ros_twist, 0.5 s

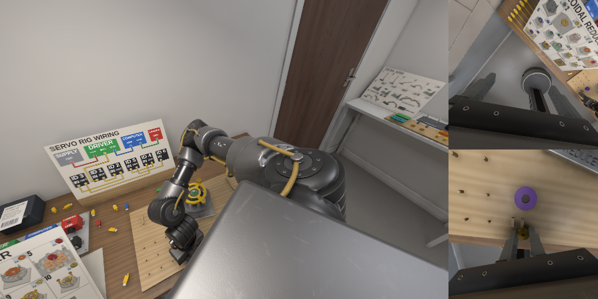R 313 -213 28, 0 -1 -100, -20 -98 1, 24. L 521 359 445, 0 0 -100, 0 -100 0, 110. Base. Head -60 42. Camera 92 -72 755, 37 -64 -67, -87 -50 0

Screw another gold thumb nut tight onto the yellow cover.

right_twist: {linear: {x: 0.050, y: -0.044, z: 0.100}, angular: {x: 0.01, y: 0.00, z: 0.75}}
right_gripper: {position: 0.017}
left_twist: {linear: {x: 0.000, y: 0.000, z: 0.000}, angular: {x: 0.00, y: 0.00, z: 0.00}}
left_gripper: {position: 0.110}
cmd_vel: {linear: {x: 0.000, y: 0.000}, angular: {z: 0.000}}
head: {pan: 0.00, tilt: 0.00}
